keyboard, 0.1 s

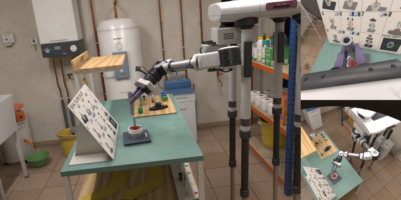R -131 371 1324, -74 57 -36, -44 0 90, 21. Base. Camera 572, -3 28 96, 100 10 0

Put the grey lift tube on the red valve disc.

> d1 f3 s4 x5
